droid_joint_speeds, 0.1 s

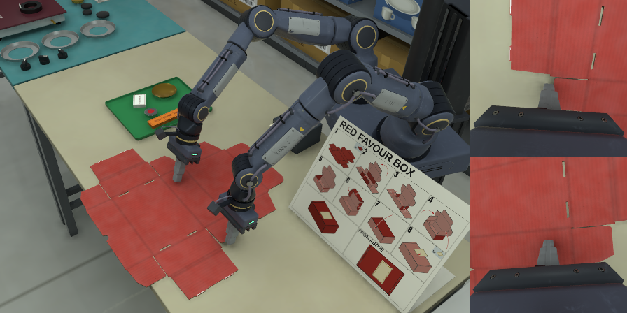R joints -5 77 15 54 -40 38 14, 687 -8 18, 31 21 -93, 33 -94 -10, 0. L joints -3 58 -15 80 -20 31 30, 599 259 20, 19 7 -98, 34 -94 0, 0. Torso joints 589. Base. Camera 833 1059 1052, -22 -71 -67, -96 28 1

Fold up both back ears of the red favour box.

[0.00, 0.00, 0.00, 0.00, 0.00, 0.00, 0.00, 1.00, 0.25, -0.35, 0.39, 0.13, 0.20, 0.00, -0.27, 1.00, -0.001, 0.000, 0.000, 0.00]
